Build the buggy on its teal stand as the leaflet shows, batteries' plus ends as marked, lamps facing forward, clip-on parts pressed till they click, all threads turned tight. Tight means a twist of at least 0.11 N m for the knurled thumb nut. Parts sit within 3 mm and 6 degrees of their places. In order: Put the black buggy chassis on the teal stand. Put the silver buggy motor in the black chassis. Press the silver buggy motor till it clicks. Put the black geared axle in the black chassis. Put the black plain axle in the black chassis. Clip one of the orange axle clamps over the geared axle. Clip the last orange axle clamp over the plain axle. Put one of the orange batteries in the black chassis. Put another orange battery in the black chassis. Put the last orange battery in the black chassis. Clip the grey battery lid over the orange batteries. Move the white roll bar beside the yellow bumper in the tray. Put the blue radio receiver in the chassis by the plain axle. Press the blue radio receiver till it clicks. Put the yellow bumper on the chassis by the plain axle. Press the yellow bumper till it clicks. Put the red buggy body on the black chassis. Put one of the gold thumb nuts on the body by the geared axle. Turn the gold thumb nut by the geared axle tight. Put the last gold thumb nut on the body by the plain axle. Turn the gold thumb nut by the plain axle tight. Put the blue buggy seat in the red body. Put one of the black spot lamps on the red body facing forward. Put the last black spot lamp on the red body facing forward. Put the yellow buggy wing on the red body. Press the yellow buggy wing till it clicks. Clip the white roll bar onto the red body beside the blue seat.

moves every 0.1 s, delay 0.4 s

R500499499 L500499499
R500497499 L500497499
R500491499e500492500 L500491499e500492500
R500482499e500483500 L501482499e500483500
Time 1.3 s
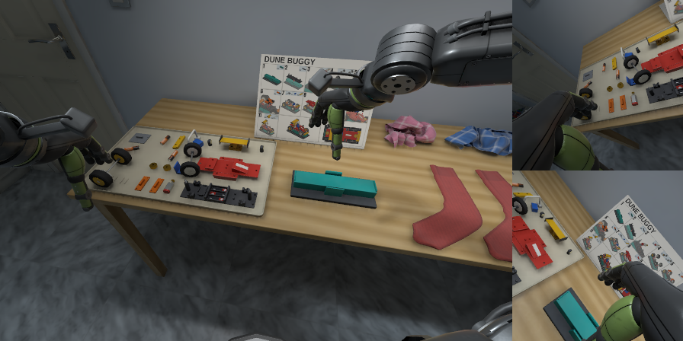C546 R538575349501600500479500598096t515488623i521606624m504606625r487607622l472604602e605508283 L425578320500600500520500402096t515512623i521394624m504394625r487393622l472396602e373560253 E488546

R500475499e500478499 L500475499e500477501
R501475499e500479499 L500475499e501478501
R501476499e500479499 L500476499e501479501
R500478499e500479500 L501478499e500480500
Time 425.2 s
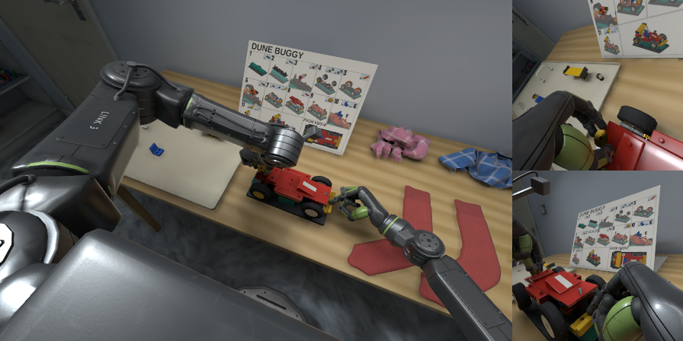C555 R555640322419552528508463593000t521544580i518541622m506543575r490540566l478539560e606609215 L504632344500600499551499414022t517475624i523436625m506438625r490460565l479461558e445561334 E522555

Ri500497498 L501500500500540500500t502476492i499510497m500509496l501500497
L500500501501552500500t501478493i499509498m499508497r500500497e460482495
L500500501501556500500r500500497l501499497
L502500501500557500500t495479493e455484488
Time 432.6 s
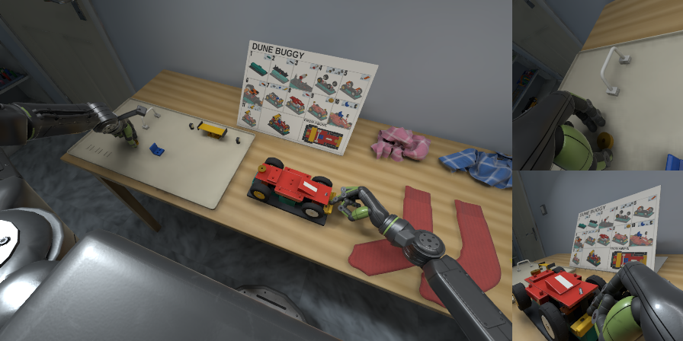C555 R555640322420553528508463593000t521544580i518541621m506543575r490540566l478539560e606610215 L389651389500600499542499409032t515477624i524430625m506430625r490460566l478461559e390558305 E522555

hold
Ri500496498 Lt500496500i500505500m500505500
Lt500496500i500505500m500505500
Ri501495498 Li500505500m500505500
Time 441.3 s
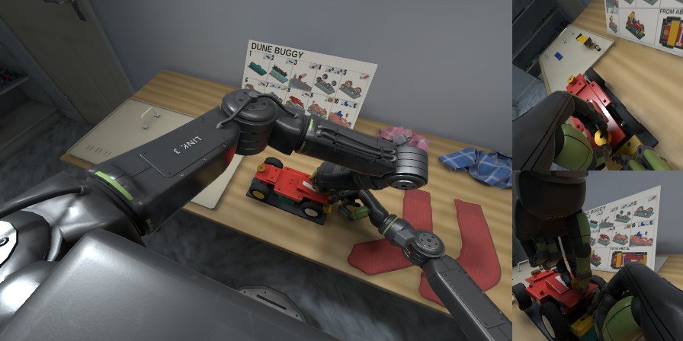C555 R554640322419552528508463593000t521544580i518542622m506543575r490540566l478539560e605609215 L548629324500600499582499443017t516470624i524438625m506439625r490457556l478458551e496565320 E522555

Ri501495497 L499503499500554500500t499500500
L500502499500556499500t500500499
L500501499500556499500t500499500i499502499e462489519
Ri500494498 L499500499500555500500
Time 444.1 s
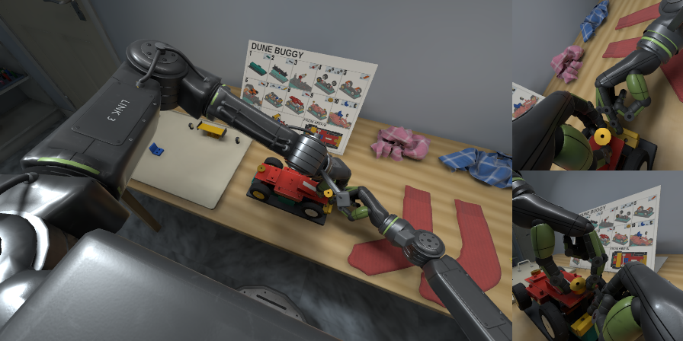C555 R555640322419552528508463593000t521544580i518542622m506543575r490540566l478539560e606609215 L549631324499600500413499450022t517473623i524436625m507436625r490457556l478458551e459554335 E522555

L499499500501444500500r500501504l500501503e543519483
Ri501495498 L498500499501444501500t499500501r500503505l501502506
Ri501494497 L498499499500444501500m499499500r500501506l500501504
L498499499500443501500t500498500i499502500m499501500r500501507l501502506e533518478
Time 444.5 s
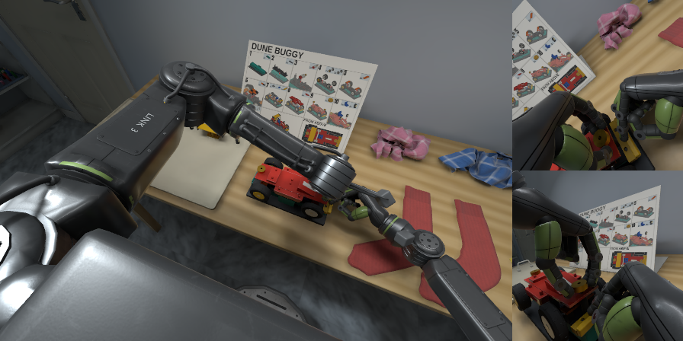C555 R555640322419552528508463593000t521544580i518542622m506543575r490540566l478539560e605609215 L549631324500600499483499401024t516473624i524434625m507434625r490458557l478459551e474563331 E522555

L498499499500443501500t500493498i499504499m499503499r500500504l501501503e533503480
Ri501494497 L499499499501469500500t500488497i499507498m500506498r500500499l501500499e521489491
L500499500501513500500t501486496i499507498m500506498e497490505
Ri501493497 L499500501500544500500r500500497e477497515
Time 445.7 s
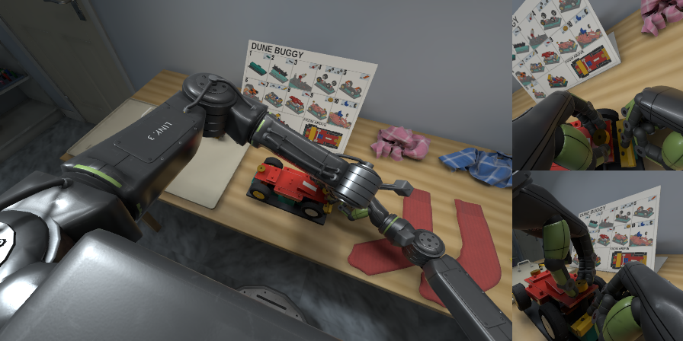C555 R555640322419552528508463593000t521544580i518541622m506543575r490540566l478539560e606609215 L549631324499600500462500407017t515470623i523437625m506438624r490459559l479459553e474562331 E522555

Ri499497498 L501498500500490499500
L500499499500458499500e525518494
L500499499500446499500
L500498500501443500500e541519487
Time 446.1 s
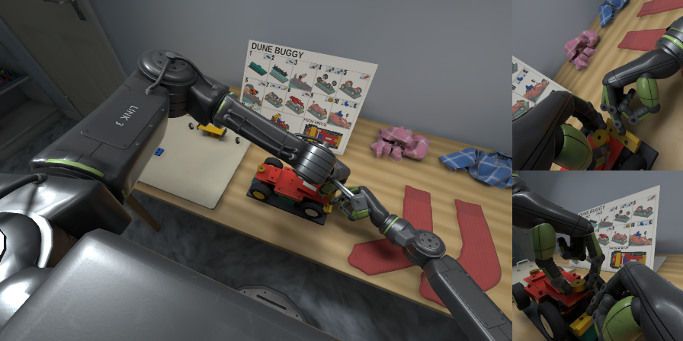C555 R555640322420553528508463593000t521544580i520540621m506543575r490540566l478539560e606609215 L549631324498600500417499444020t515471624i523436625m506437624r490460560l479460553e461556334 E522555

L500498500501443500500
Ri501495498 L499499499501443500500e540519481
L498499499500442501500t501498499
L499499499500443501500t501499500i500499500m500498501r500500506l500501506e535518477
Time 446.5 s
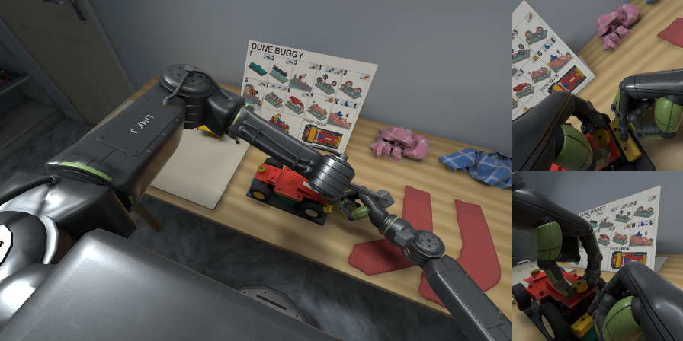C555 R555640322419552528508463593000t521544580i518541621m506543575r490540566l478539560e606609215 L549631324500600499482499402022t514472624i523435625m506436624r490460560l479460554e473564331 E522555

L498499499501443501500t501494499i500501500m500500501r500500505l500501505e533502480
L498499499501468500500t501490498i500504499m500502500r499499501l500500501e521487491
L499498500500512500500t502487497i500506499m500505499r500500497e495489506
L499499502500544500500r500500497l501499497e477496515
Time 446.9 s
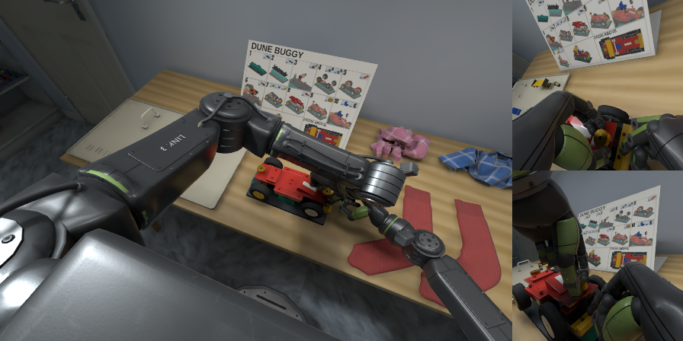C555 R555640322419552528508463593000t521544580i519541622m506543575r490540566l478539560e605609215 L548631324500600498561499421022t515472623i523435625m506435624r491460563l479460557e489572322 E522555

L499499502500554500500t502489497i499506499m500504499r500500497l501499498
L500499501500556500500t502488497r500500497l501499498
L501500501500556500500i499506498l500500498
L501499500500556499500r500499497l500500498
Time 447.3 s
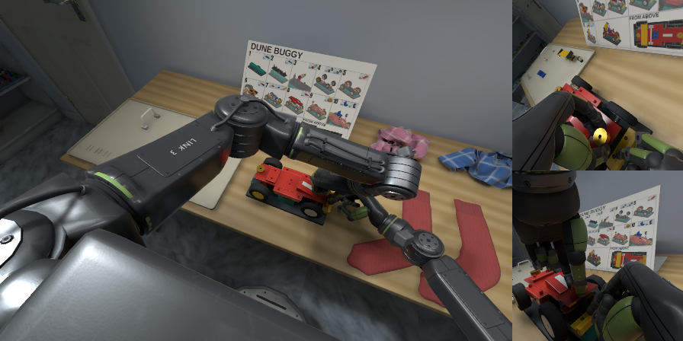C555 R554640322419552528508463593000t521544580i519542622m506543575r490540566l478539560e605609215 L548631324500600499551499414017t514469623i524436625m506438624r490459562l479460556e489569323 E522555

L501499500500556499500m500502499l500500498
Ri500496498 L502500499500557499500t501493499i500503500m500501500r500500499l500500499e459483512
L502500499500557499500t501500500i500500501m500500501r500501501l500500501
L501499499500532499500t500502500i500497500m500497500
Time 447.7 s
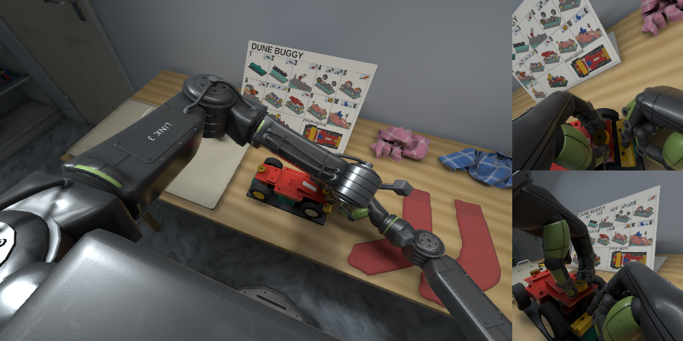C555 R555640322419552528508463593000t521544580i519541622m506543575r490540566l478539560e605610215 L548631324499600500463499407017t514469624i523437625m506439624r490459558l479459553e474563331 E522555

L501498499500489499500
L501499499500458500500r500500501e525514495
Ri500497499 L500499499500447500500
L500498499500443500500e541518487
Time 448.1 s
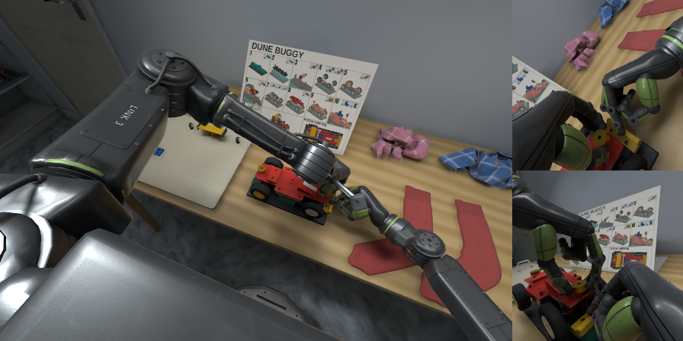C555 R555640322420553528508463593000t521544580i518541622m506543575r490540566l478539560e606609215 L549631324499600501417500444019t514472624i523436625m506438624r490460559l478459553e461556334 E522555

Ri500497498 L499499499500443500500t501499499
Ri500496497 L499499499501443501500e541520480
Ri500496498 L498499499501443501500t501500500
L498499499501443500500t502500501i500498501m500498502r500500507l501502506e534517478
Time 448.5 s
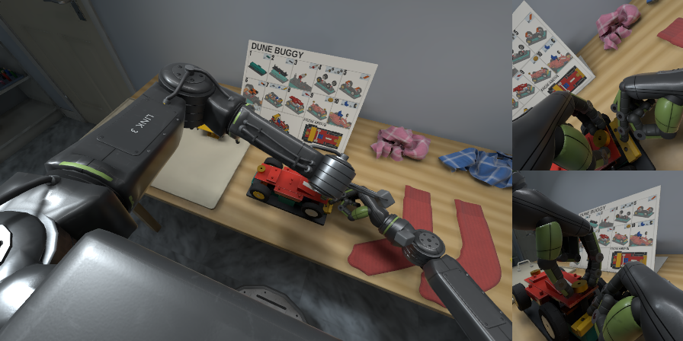C555 R555640322419552527507463593000t521544580i518542622m506543575r490540566l478539560e606609215 L549631324499600499472499404022t513473624i523434625m506436624r490460559l478459554e473564331 E522555

L498500499500443501500t502495500i500501500m500500501r500500505l501502505e534501480
L499499499500469501500t502490498i500503499m500503499r499499502l500501502e521487491
L500498500500513500500t502486496i500507498m500506498r500500497l500500497e497491505
Ri500497498 L499499501500544500500t502488497i500505499m500505498r500500497l501500497e477497515
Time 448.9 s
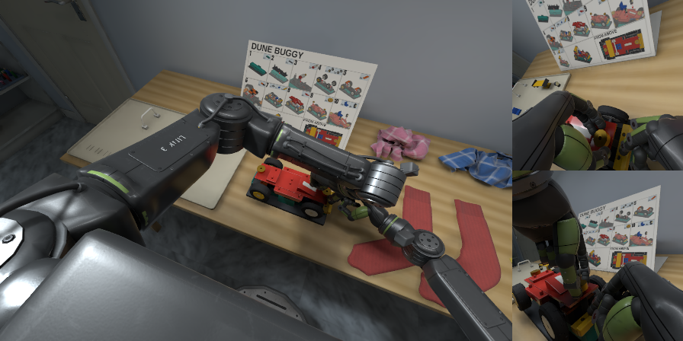C555 R555640322419552528508463593000t521544580i518542622m506543575r490540566l478539560e605609215 L548631324500600499562499421024t514473624i523433625m506435625r491460563l479460557e489572322 E522555

L499499501500554499500t501491498m500503499r500500497l501499498
Ri499497499 L500499501500556499500t501490497r500500497l501499498
L501499501500556500500t501489497i499504499m500503499l500500498
L501499501500556500500t501488497i499505499m500504499r500499497l500500498
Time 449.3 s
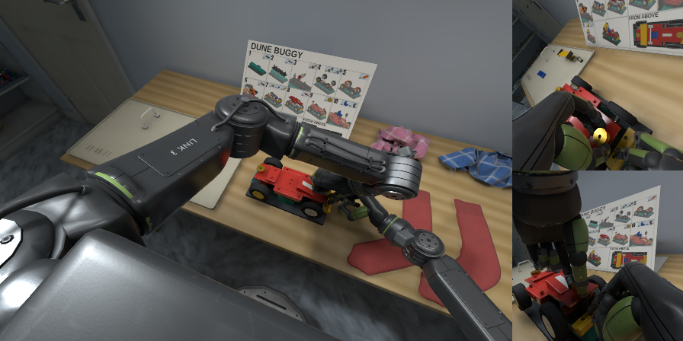C555 R554640322419552527508463593000t521544580i518542622m506543575r490540566l478539560e605609215 L548631324499600499551499414017t515469623i524436624m506438624r490460562l479461556e489569323 E522555

Ri499498499 L501499500500556499500l500500498
Ri498500499 L501500500500556499500l500499498e458484512
Ri498501499 L502500499500557499500t502487496m500503499r499499498
Ri497502500 L502499499500544499500l500499499e476482505
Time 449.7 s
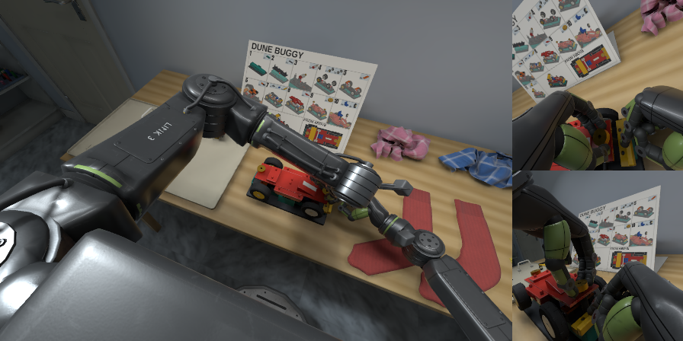C555 R555640322419552527508463593000t521544580i518542623m506543575r490540566l478539560e606609215 L549631324498600499463499407017t515469624i523437625m506439624r490459558l479460553e474563331 E522555

Ri497503500 L502499499500522498500
hold
Ri496504501
L502499499499500500500
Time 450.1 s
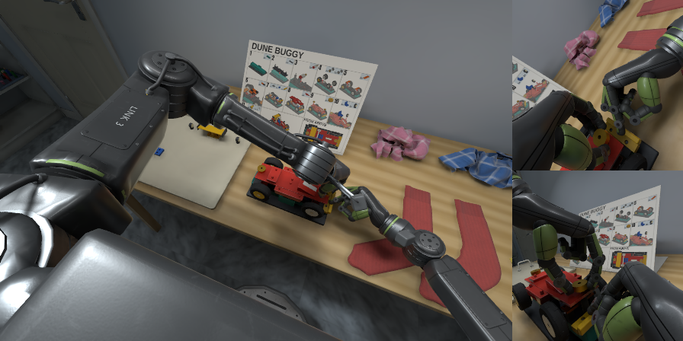C555 R555640322419553527507463593000t521543581i518543623m506543575r490540566l478539560e606610215 L549632324499600501412499452017t515470624i523437625m506439624r490458556l478459551e460556335 E522555

Ri496505501
hold
hold
Ri495506501 L502498499500501500500t501493499i500502500m500501500
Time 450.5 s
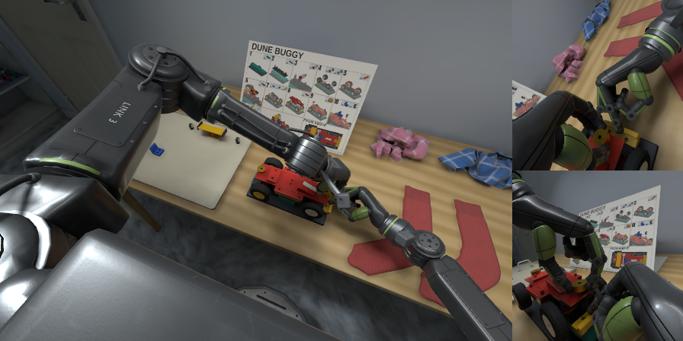C555 R555640322419552527507463593000t521543581i518543623m506543575r490540566l478539560e606609215 L549632324499600501411500454017t515470624i523437625m506439624r490458556l478459551e459555335 E522555

Ri495507501 L502498499500498500500t501500500i500501500m500501500
L501498499500479500500t500502500i500498500m500498500
Ri494508502 L501499499500457500500t500502500e525518495
L500499499500445500500m500498500
Ri494508502 L500499500500443500500e542520488
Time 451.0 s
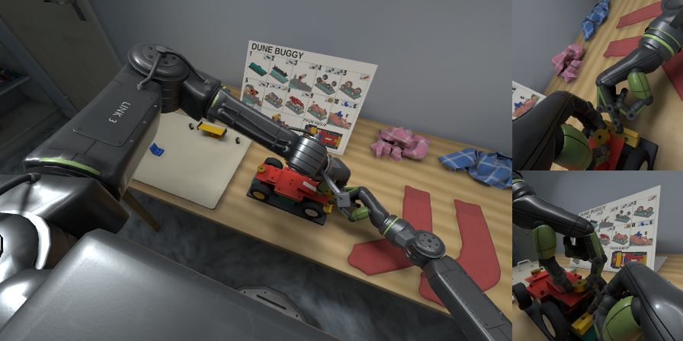C555 R555640322419552527507463593000t521543580i518543623m506543575r490540566l478539560e606609215 L549631324499600501411499455018t515470624i523437625m506439624r490458556l478459551e459555335 E522555

Ri495507501 L499499500500442500500
Ri494507502 L498499500501442500500e542519482
Ri494508502 L498499499501443500500
L498499499501443501500t501499500m500498501r500502510l501502508
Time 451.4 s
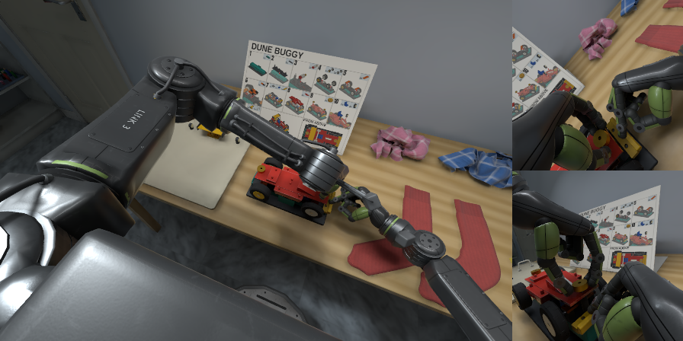C555 R555640322419552527507463593000t521544580i518545624m506543575r490540566l478539560e606609215 L549631324499600499453499412022t514473624i523435625m506436624r490458556l478459551e471563332 E522555

L497500499500443501500t501494499i500501500m500501500r500502509e534511478
L497500499500451501500t501488497i500503499m500503499r500500505l500501504e530493484
L499499500501490500500t501485496i500505499m500506498r500499497l500499498
Ri494508502 L499499501500531500500r500500497l501500497e486494511
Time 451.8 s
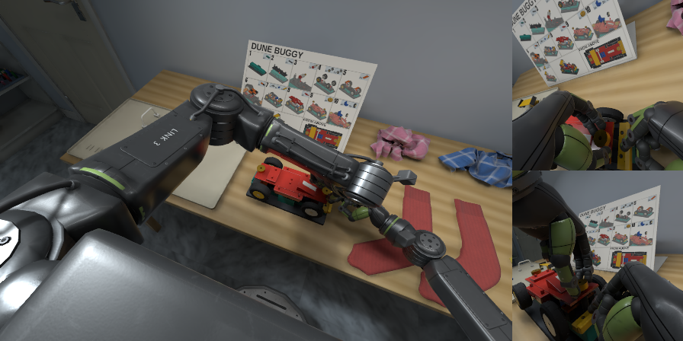C555 R555640322419552527507463593000t521544580i518546624m506543575r490540566l478539560e606609215 L548631324500600499543499410022t515473624i523435625m506436625r490459558l479460553e487571324 E522555

L499499502500551500500i499506499m500505499r500500497l501499498
Ri494508502 L500499502500555500500t502489497i499507498r500499497l501499498
Ri494509502 L501499502500556500500t502488497r500499497l500499498e464488519
L501500501500556499500r500499497l500500498
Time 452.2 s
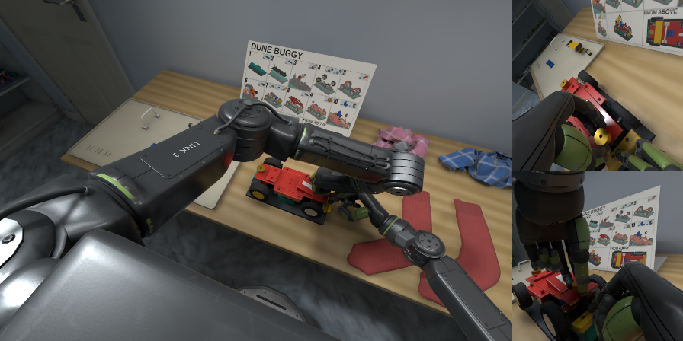C555 R554640322419552527507463593000t521544580i517546624m506543575r490540566l478539560e605609215 L548631324500600499559499419017t514469623i524435625m506438624r490459561l479460556e490569323 E522555

L502500500500556499500m500504498r500499497l500500498
Ri493510502 L502500499499556499500t502490498i499504499m500503499r500500498e460482513
L502500499499556500500t501497499i500501500m500501500r500500501l500499500
L502500499500549499500t500501500i500499500m500499500l500500501e472482506
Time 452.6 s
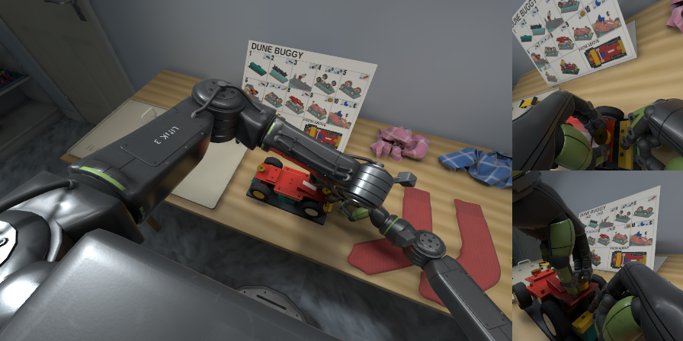C555 R555640322419553527507463593000t521544580i517546624m506543575r490540566l478539560e606609215 L548631324499600500482500402017t514469624i523437625m506439624r490459559l479459553e476564331 E522555

Ri493511502 L501499499500512499500t500503500i500497500m500497500
L500498499499471499500
Ri493511502 L500499499499449500500i500499500e533520492
Ri495507502 L499499501500443500500i500501500
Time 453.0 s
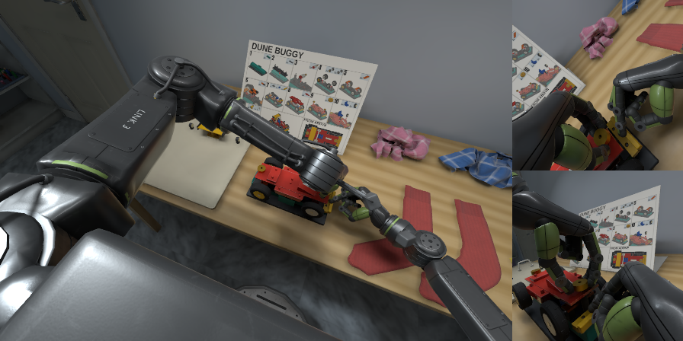C555 R555640322419553527507463593000t521544580i517547624m506543575r490540566l478539560e606609215 L549631324499600501418499443018t514471624i523436625m506438625r490458558l478459553e461556335 E522555

Ri495505501 L499499501501443500500m500501500e544517485
Ri496503501 L498500500501442500500
Ri496502501 L498500500501442500500i500499500m500498500r500501503l500500502
Ri495506502 L497500499500443501500t501497501i500502501m500501501r500501508l501502507e536521477
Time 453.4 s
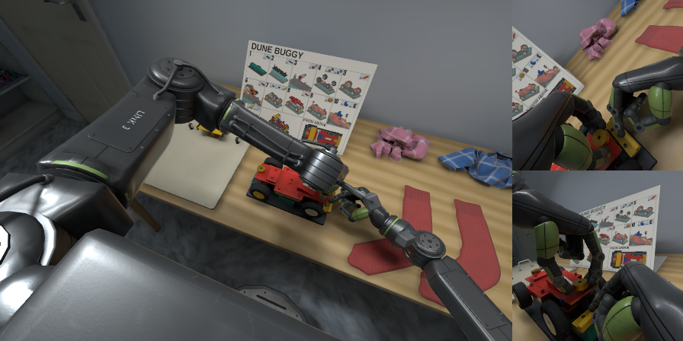C555 R555640322419552527507463593000t521544580i517548624m506543575r490540566l478539560e606609215 L549631324499600499453499412023t514472624i523434625m506435625r490458559l478459553e471563332 E522555

Ri496504501 L497499499500443501500t501495499i500500501m500502500r500501506l501501506e533509479
Ri497501500 L497499499500451501500t502490497i500503499m500505498r500500501l501500502e530494484
Ri497502500 L498499500500490500500t502485496i499506498m500507498r500500497l501500497
L499499501501531500500t502487497l501500497e485493511
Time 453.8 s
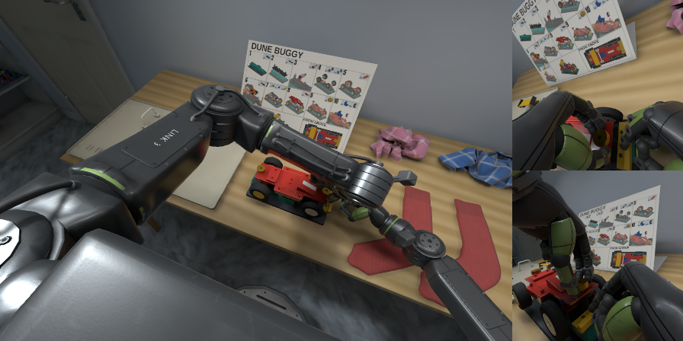C555 R555640322419552527507463593000t521544580i517546624m506543575r490540566l478539560e605609215 L548631324500600499534499406023t514473624i523435625m506435625r490459560l478460554e487571324 E522555

Ri497501500 L499499502501551500500t502488497m500505499r500500497l500500498
Ri498498499 L500499502500556500500i500506498r500500497l500500498
Ri498500500 L501499501500556500500t502489497i500505499m500503499l500500498e463488520
Ri498499500 L502499500500557499500t502491498i500504499m500502499r500500497l500499498
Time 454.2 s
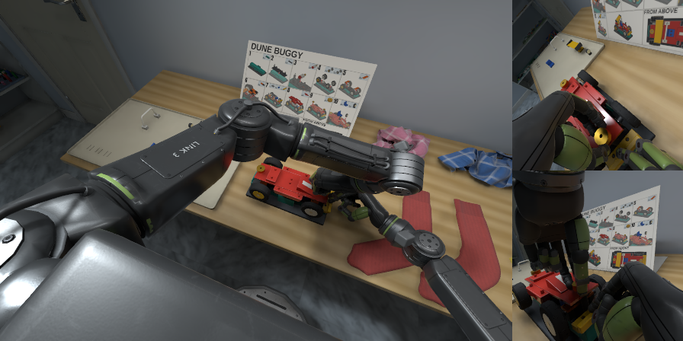C555 R554640322419552527507463593000t521544580i518546623m506543575r490540566l478539560e605609215 L548631324500600499560499420016t514469624i523436625m506439624r490460562l479461556e490569322 E522555

Ri498498500 L502499500500557499500t502493498m500501499l500499498
Ri499497499 L502499499500557499500t501495499i500502500e459482513
Ri500495498 L502500498500556500500t501498500i500501500m500501500r500500501l500501500
Ri500496498 L501499498500549499500t500501500i500499500m500499500l500501501
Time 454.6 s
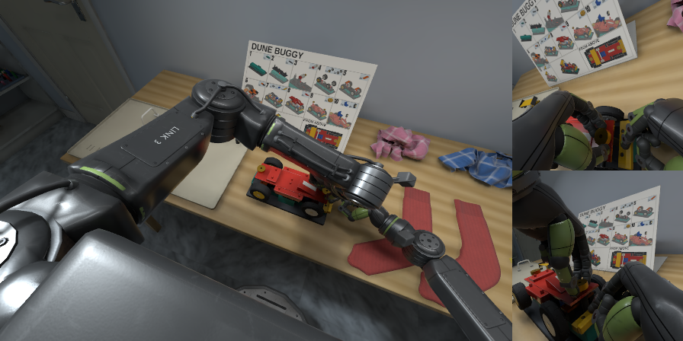C555 R555640322419552528508463593000t521544580i518545623m506543575r490540566l478539560e606609215 L548631324499600500493500400016t514469624i524436625m506439624r490460560l479461554e476564330 E522555

L500499498499512499500t500502500i500496500m500497500e493496501
L500498499500471500500
Ri499498499 L501498498500450500500i500498500e535517492
L500499499500444499500i500501500
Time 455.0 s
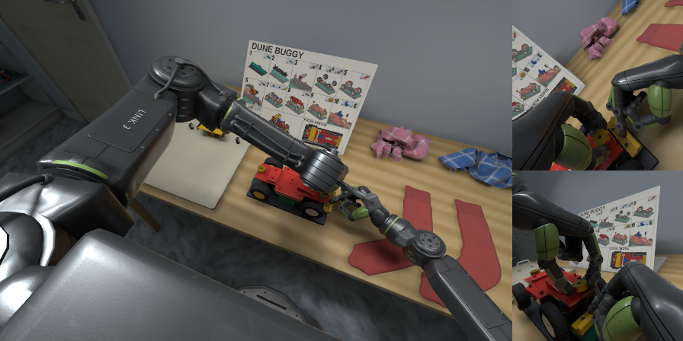C555 R555640322419552528508463593000t521544580i518543623m506543575r490540566l478539560e606609215 L549631324499600501418499443018t514471624i524436625m506438624r490460559l478460553e460557334 E522555

L499499500501442500500e542520485
L498499500501442501500
L498499499501443501500t501501500m500499501r500500502l501500502e539520479
L497499499500443500500t502499500m501499501r500500507l501500506
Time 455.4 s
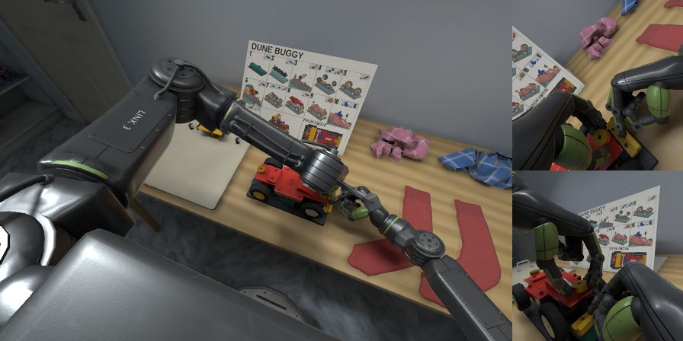C555 R555640322419552528508463593000t521544580i518543623m506543575r490540566l478539560e606609215 L549631324499600499453499412023t514472624i524433625m506435624r490460559l478461554e471562332 E522555

L498499499501443500500t502495499i500502500m501500500r500500506l500500505e533511479
Ri500497498 L498500498500451501500t501489498i499504499m500503499r500499501l500500501e530494484
L499499499500490501500t501485496i499506498m500506498r500500497l500500497
L499498501500531500500e486493511
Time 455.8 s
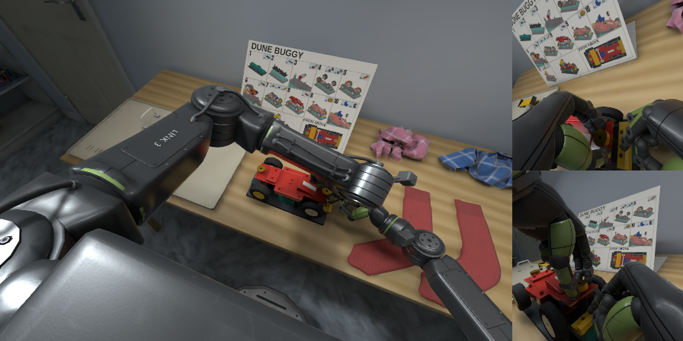C555 R555640322419552528508463593000t521544580i518544623m506543575r490540566l478539560e605609215 L548631324500600499543499410023t514473624i524434625m506435625r490460562l479461556e487571324 E522555

L498499502500551500500i499507498r500500497
L499499502501555499500t502488497r500500497l501499498
L501499501500556499500l501499498e464488519
L501499500500556500500r499500497l501499498
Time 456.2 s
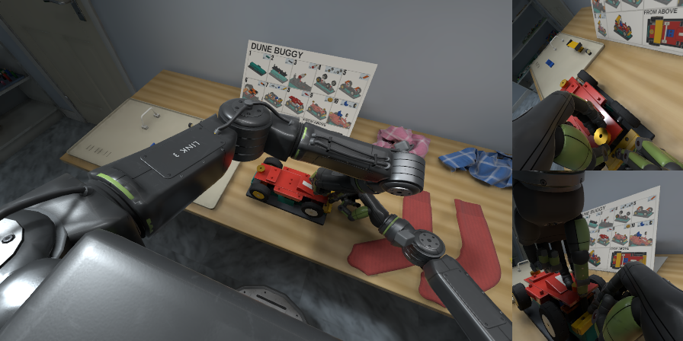C555 R554640322419552528508463593000t521544580i518544623m506543575r490540566l478539560e605610215 L548631323500600499567499425017t514468624i523436625m506438624r491460563l479461557e490569322 E522555

Ri500496498 L502499500500556500500t503487496l500500498
Ri500495498 L502499499500556499500e457482514
L502499499500556499500t503488496r500499498l500499498
Ri501494498 L502499498500552499500e468481507
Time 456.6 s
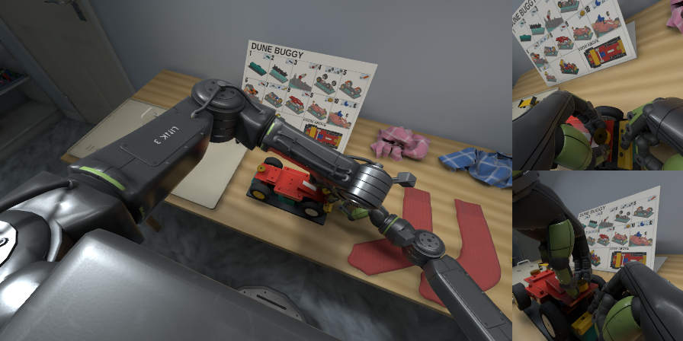C555 R555640322420552528508463593000t521544580i518544622m506543575r490540566l478539560e606610215 L548632324499600499482499402016t514469624i523436625m506438624r490460559l479460554e476564330 E522555

Ri501493497 L502499498499533499500
Ri501493497 L502499498499512499500
Lt503487496r500498499l500499499
Ri501494497 L502499497500500499500
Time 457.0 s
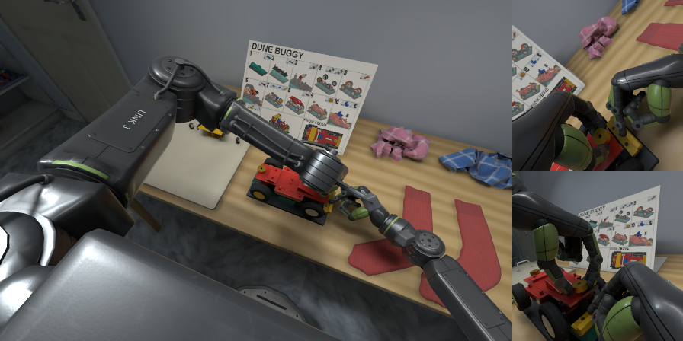C555 R555640322420553528508463593000t521544580i518542622m506543575r490540566l478539560e606609215 L549632324498600501417499445016t514469624i523436625m506438624r490459557l479459552e460556334 E522555

hold
Ri499493497
Ri498495497 Lt503490497i500504499
Ri499494497 L502498498499501500500t501497499i500501500m500501500
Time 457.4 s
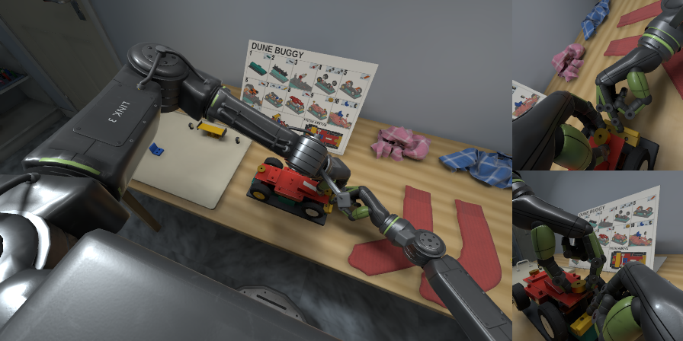C555 R555640322420553528508463593000t521544580i520541622m506543575r490540566l478539560e606609215 L548631324499600501411500454016t514469624i523437625m506438624r490457556l478458551e458555335 E522555

Ri500494497 L502498498499498500500t500501500i500499500m500499500
L502498498500478500500t500502500i500498500m500498500
Ri501495497 L501499498500456500500m500498500e526517495
Ri500496498 L501499499500445500500i500499500
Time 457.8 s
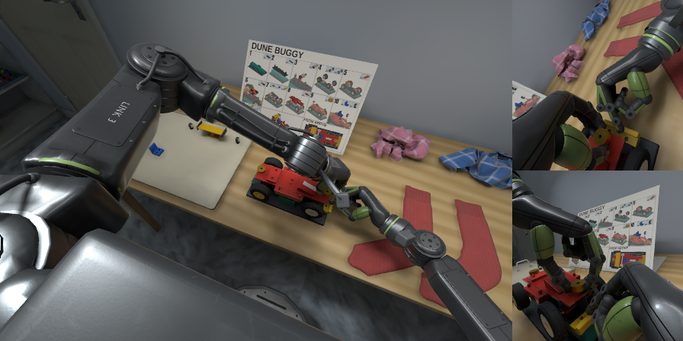C555 R555640322420553528508463593000t521544580i518542622m506543575r490540566l478539560e606609215 L549631324499600501411500455017t514470624i523436625m506438624r490457556l478458551e458555335 E522555

L500499500500443500500e543518488
L499499500500442500500i500501500
L499499500501442501500
L498499499500442501500e540521479
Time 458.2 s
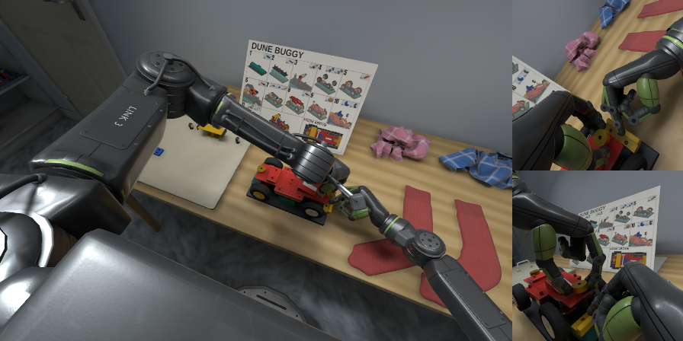C555 R555640322420553528508463593000t521544580i518542622m506543575r490540566l478539560e606609215 L549631324499600500436500424022t513472624i523435625m506436624r490457556l478458551e467560333 E522555

L498499499500442501500t502500500i500499500m500498501r500503510l501503509
Ri500496498 L498499499501443501500t502496499i500501500m500501500e534511478
L497500498501451501500t502490498i500503499m500503499r500501506l501502505e529495484
L498499499501489500500t502485497i500505499m499506498r500499498l500499498
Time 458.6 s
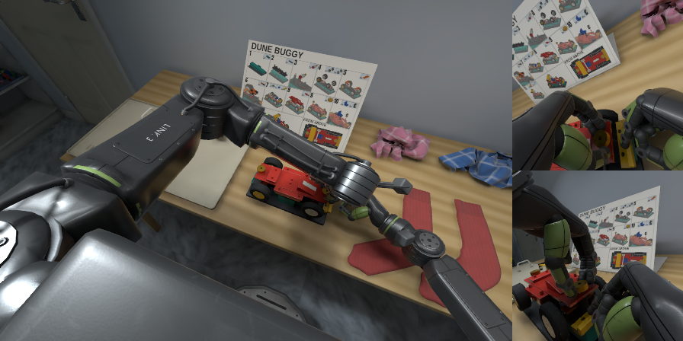C555 R555640322419552528508463593000t521544580i518542622m506543575r490540566l478539560e605609215 L549631324500600499513499401022t513473624i523435625m506436624r490457556l478458551e483569326 E522555

L499499501500531500500t502487497r500500497l501500497e485494511
Ri500496498 L499499501500552500500t502488497i499506499m500505499r500500497l501500498
L499499501500556500500r500500497l500500498
L500500501500556500500l500500498e463487520
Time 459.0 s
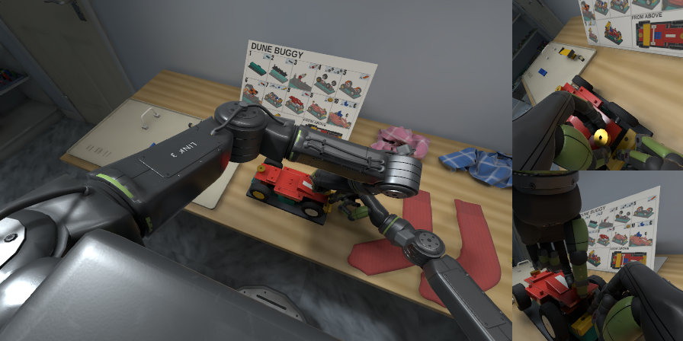C555 R554640322419552528508463593000t521544580i518543622m506543575r490540566l478539560e605609215 L548631324500600499575499434019t514471623i523436625m506437624r490460564l479461558e493569320 E522555

L501500501500557500500t501487496r500500497l500500498
L501499500500557500500r499499497l500499498
L501500499500557500500t502490498i500503499m500503499r500499498l500499499
Ri500496498 L501500499500557499500t501497500i500501500m500501500r500500501l500500501e461482510
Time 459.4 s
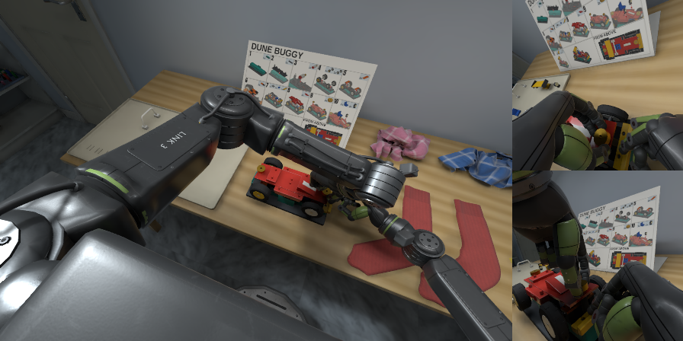C555 R555640322419552528508463593000t521544580i518543622m506543575r490540566l478539560e605610215 L549631324499600499503499400017t514470624i523437625m506438624r491459560l479460554e480565328 E522555

L501500499500550499500t500501500i500499500m500499500
Ri500496498 L500499499500513499500t500502500i500497500m500497500
L500499499500472499500e515510497
L500498498500450499500
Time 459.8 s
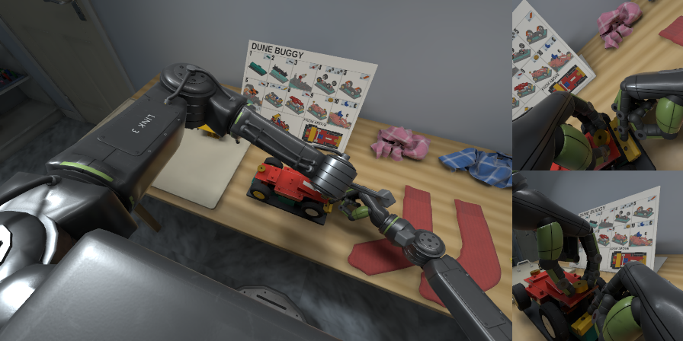C555 R555640322419552528508463593000t521544580i518542622m506543575r490540566l478539560e606609215 L549631324498600500437499423017t514471624i523438625m506438624r490459557l479460552e464558334 E522555

L500498498501445500500
Ri500496498 L499499499501444501500e543518485
Ri500495498 L498499500501443501500
L498498500501443500500t501500500i500499501m500498501r500500502l500500502
